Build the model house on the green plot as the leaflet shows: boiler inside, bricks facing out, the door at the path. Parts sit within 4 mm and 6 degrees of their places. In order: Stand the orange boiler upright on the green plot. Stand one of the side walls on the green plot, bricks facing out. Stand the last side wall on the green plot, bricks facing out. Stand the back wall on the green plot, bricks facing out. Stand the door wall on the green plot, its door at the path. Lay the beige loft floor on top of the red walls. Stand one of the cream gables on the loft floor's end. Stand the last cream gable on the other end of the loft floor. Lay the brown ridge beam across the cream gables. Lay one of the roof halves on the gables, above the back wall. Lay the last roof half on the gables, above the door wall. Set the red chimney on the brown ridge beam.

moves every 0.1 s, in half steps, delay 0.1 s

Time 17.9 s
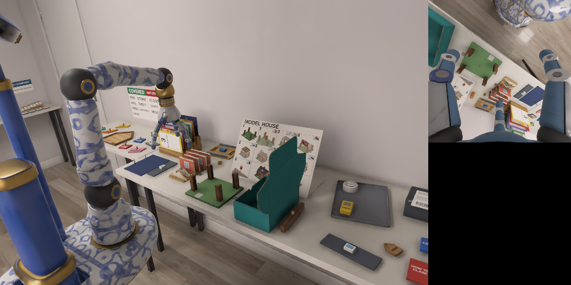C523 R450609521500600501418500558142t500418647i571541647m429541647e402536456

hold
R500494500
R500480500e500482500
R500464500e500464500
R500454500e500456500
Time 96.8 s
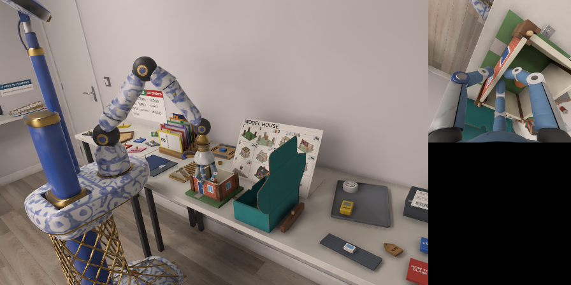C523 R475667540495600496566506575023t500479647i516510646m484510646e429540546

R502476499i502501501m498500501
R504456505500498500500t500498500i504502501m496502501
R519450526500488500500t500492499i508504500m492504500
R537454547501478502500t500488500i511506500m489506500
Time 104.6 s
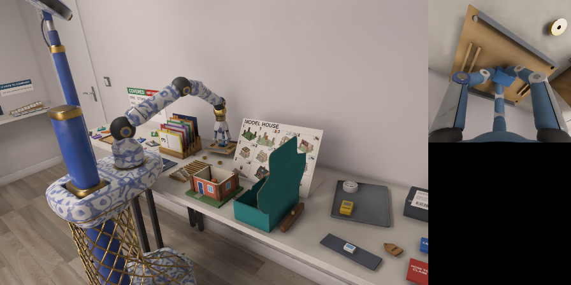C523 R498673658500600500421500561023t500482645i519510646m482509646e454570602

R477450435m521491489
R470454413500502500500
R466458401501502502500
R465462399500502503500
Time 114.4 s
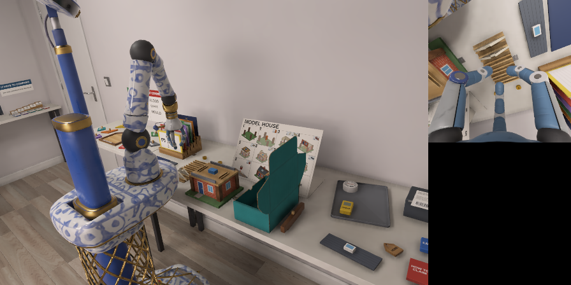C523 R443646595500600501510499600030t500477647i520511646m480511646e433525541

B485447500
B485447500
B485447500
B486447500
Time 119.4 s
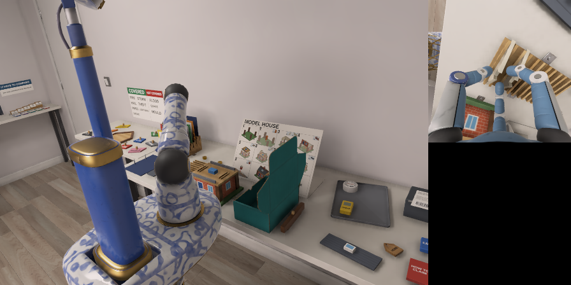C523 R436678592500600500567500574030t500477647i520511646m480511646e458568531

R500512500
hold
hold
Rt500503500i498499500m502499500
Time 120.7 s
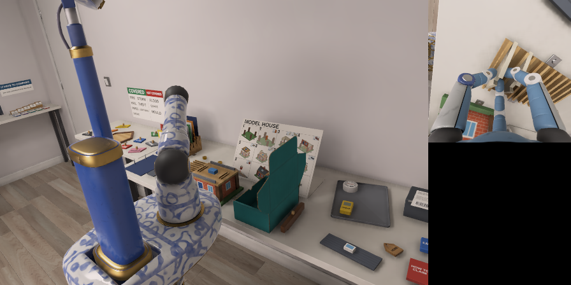C523 R436680592500600500567500574012t500486647i512508647m488507647e458569531

Rt500514492i486491491m514491490
Rt500517491i482489488m519488487
R500496500i486489490m514489490
R500482500t500517491i489490492m511489492
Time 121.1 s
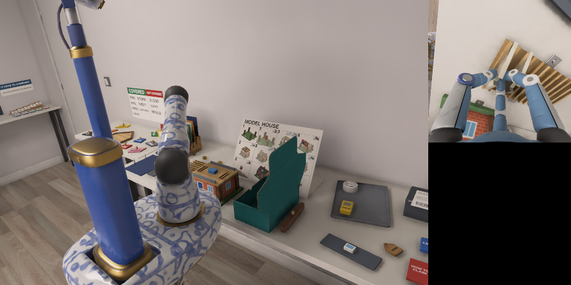C523 R436680592500600500567500574003t500488646i506506644m494506644e458569531

R500464500
R500450500t500516491i490489492m510489492
R500444500
R500454500
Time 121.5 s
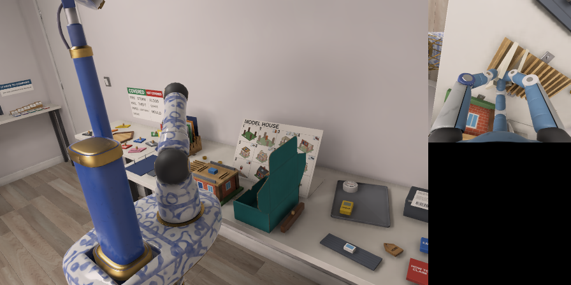C523 R436670592500600501567500574004t500488646i506506644m494506644e458563528

R500470500t500517491m509488492
hold
hold
R502500499i491488492m508487493
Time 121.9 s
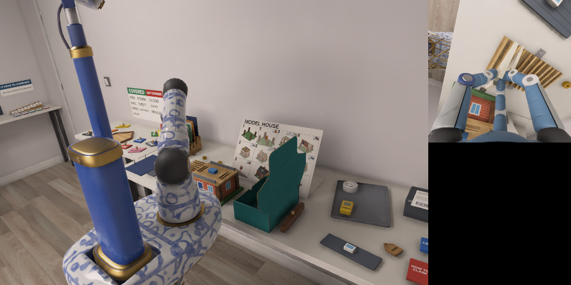C523 R436666592500600500567500574004t500487646i506506644m494506644e458561527

Rt500516491i487490490m513490490
hold
hold
R508480494500514500500
R518460487500530500500
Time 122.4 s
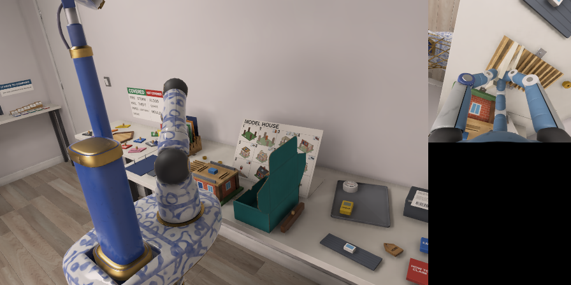C523 R436665592500600500570500572003t500488646i506506644m494506644e458560526

R532452476502546499500
R545456467503558500500
R551462462503564500500
R555468459501566502500
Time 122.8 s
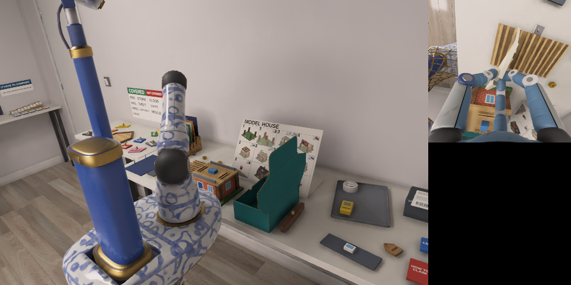C523 R444657586500600502590499544003t500488646i506506644m494506644e460548518

R555470459501564502500
R556472458501564502500e515460456
R558474457501564502500e515462456
R558476457501564502500e511464457
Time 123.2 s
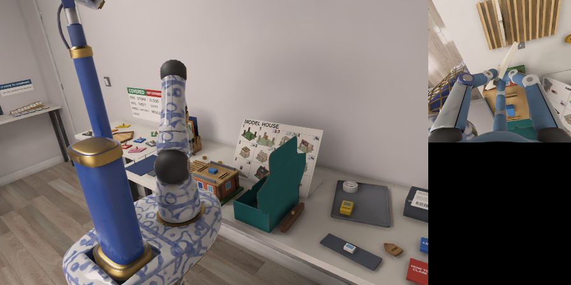C523 R455650577499600504600501496003t500488646i506506644m494506644e463539508

R557480455501564502500
R555484457502564503500
R551492462502558503500
R545502467501550502500
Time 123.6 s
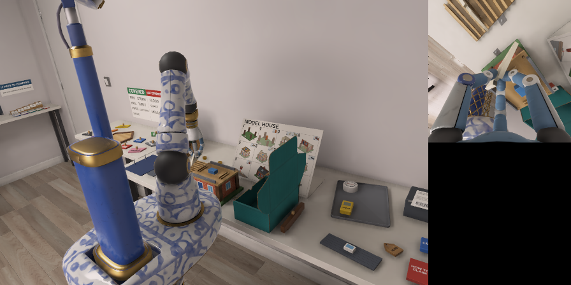C523 R467647567499600507587504451003t500488646i506506644m495506644e464533500

R529514478500532500500
R513518490500516500500
R505512496
hold
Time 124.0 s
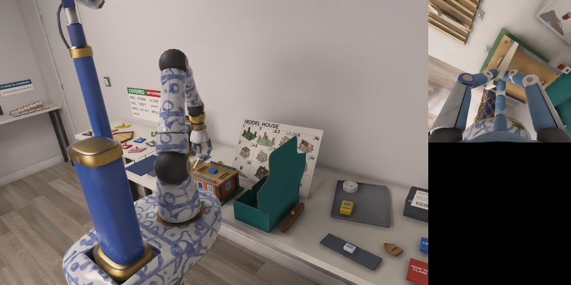C523 R473650563499600507574505433003t500488646i506506644m495506644e465533499

hold
hold
R495510496502500499500
R491516492503500498500
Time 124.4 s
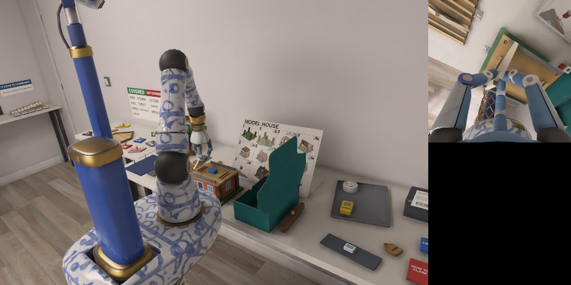C523 R472651563500600508575505433003t500488646i506506644m495506644e464533499

R494512492m512489491
R498506497503498500500
R499508498
R499510498500500500500
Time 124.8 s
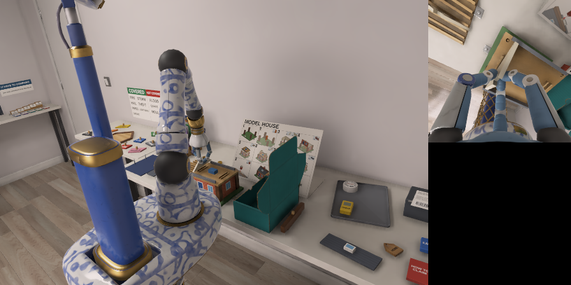C523 R472653562500600509575506434003t500488646i506506644m494506644e464533500

R499508498
R498504497
R498504497498500501500
R500506500495500504500
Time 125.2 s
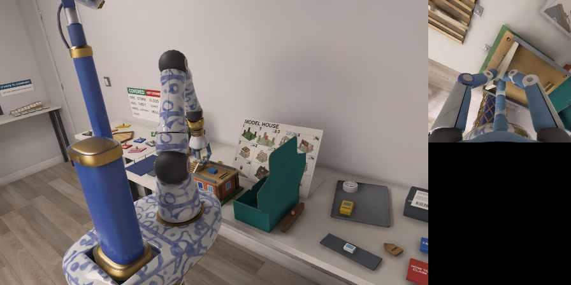C523 R471655561500600508575506434003t500488646i506506644m495506644e464534501

R501510502495500506500
R502510503496500505500
R501510502497500502500
R501510502
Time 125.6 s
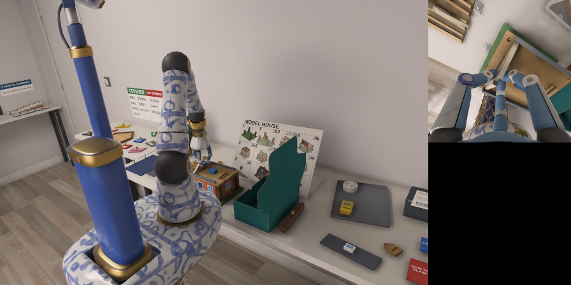C523 R471657562497600505575506434003t500488646i506506644m494506644e466536503

hold
hold
Rt500512494i491492493m510492493
Rt500504498i497497498m503497498
Rt500499500i501500500m499500500
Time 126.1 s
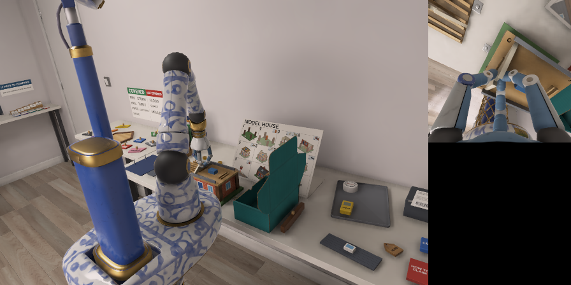C523 R472657562497600505575506434004t500487646i506507644m494506644e466536504

Rt500499500i501501500m499501500
Rt500498500i501501500m498501500
Rt500498500i502501500m498501500
Rt500495499i505502500m495502500
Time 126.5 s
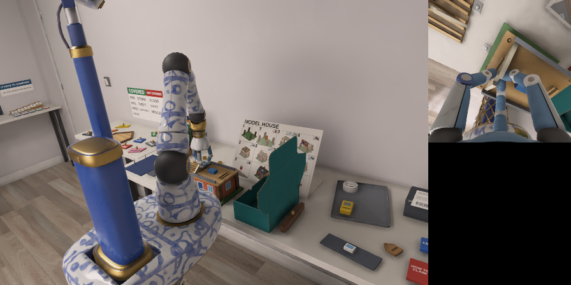C523 R472657562497600505575506434009t500485646i508508644m492508644e466536504

Rt500495500i507502502m492502502
Ri507501502
Ri505501502m494501502
R500496500i503500501
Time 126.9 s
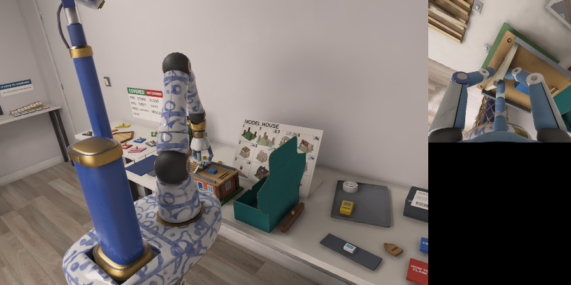C523 R472657562497600505575506434021t500480646i515509646m485510646e466536504

R500474497m498500501
R500450500500498500500t500497500i504502501m496502501
R492440509500488500500
R480446523500476497500
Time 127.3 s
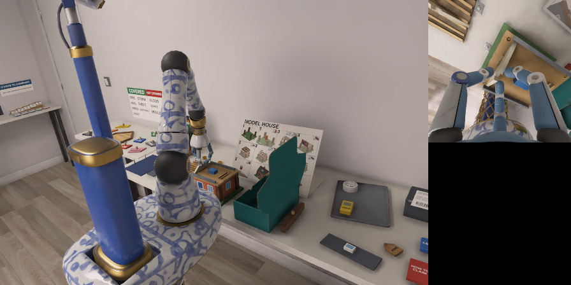C523 R471649562497600505577506437027t500478646i518511647m481511647e465533499

R464470542500458497500
R452494556498442497500
R447512562498434497500
R445518563500434497500
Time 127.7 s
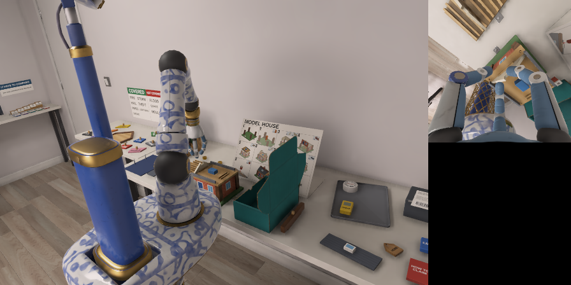C523 R463645572498600503594503465029t500477646i519511647m480512647e464537505

R445520561500434497500
R447524559500434497500
R449530558499434498500
R450534557499436498500
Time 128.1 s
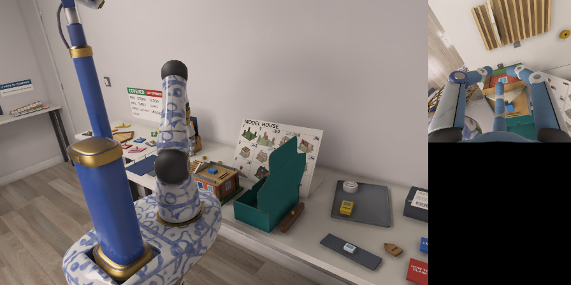C523 R452650585499600502599501514030t500477646i519511647m480512647e462547517

R454542552499436498500
R459552545500436500500
R469558533500440500500e501562539
R482560519500448500500
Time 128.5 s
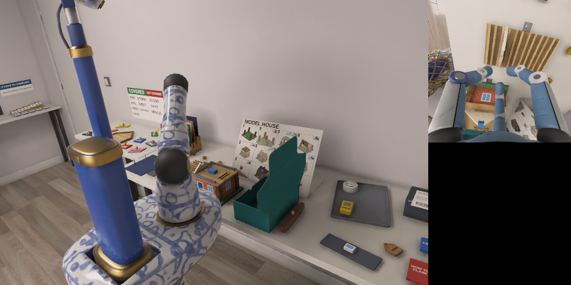C523 R442660596500600500581500558030t500477646i519511647m480512647e460562527

R492548509500466500500
R497534502501482502500
R500516500501492502500
R500504500
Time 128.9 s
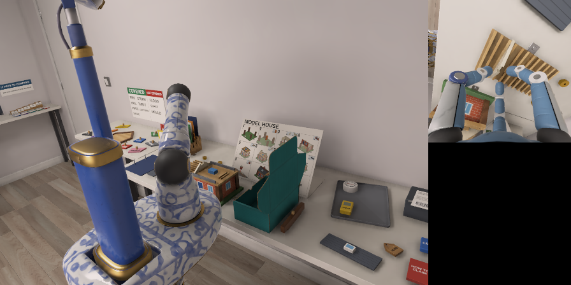C523 R441669598500600499566501575030t500477646i519511647m480512647e460567530

R500500500
hold
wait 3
R502498499
hold
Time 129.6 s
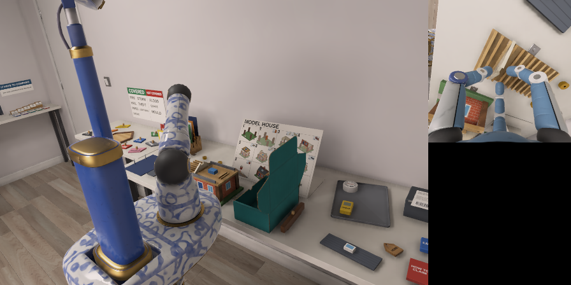C523 R441669598500600500566501575030t500477646i519511647m480512647e461567530

hold
hold
R505516504
R509532506502502499500
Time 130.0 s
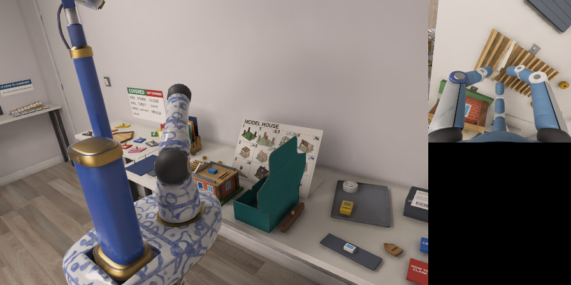C523 R441670598500600500566500575030t500477646i519511647m480512647e461568531

R506540505
R501536502
R500530500
R502524499
